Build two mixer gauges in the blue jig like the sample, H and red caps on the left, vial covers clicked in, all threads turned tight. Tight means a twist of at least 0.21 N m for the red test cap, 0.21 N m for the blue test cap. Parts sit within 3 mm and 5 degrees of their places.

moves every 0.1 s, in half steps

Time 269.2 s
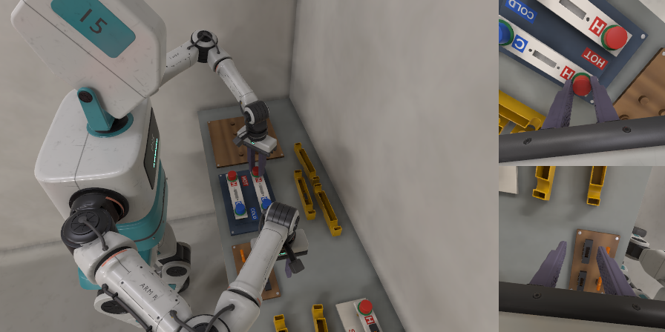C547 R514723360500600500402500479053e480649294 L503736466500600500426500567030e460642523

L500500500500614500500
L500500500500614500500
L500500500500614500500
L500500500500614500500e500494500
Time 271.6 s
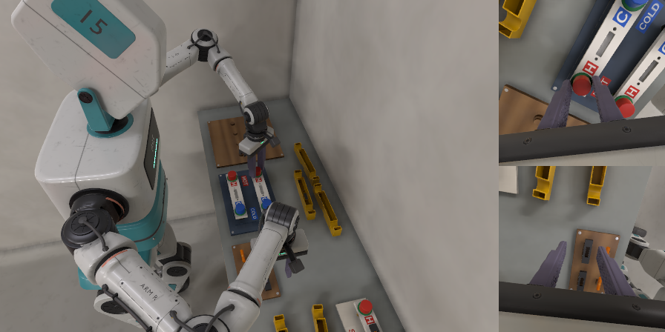C547 R514723360500600500402500479053e480649294 L503736466500600500442500419037e461642522

L500500500500392500500
L500500498500388500500
L500500500500388500500
L500500500500388500500e500496500
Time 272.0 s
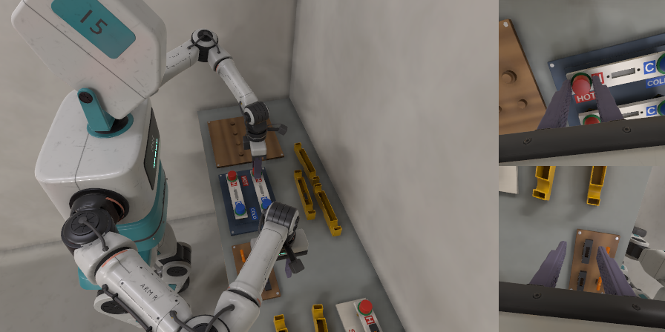C547 R514723360500600500402500479053e480649294 L503736466500600500522500403037e461642522

L500500500498388500500
L500500500498390500500
L500500500500390500500
L500502500500388500500e500498500
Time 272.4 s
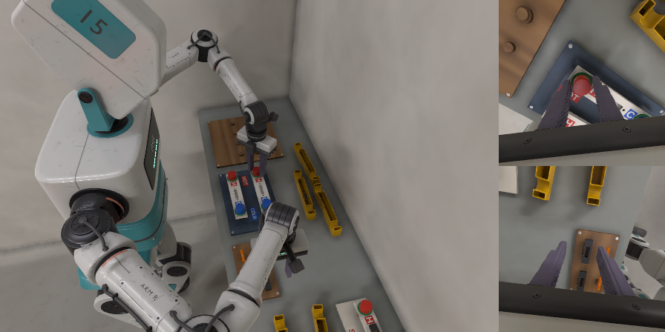C547 R514723360500600500402500479053e480649294 L503736466500600500588500453037e461642522

L500500500500388500500
L500500500500390500500
L500500500500390500500
L500500500500388500500e500496500
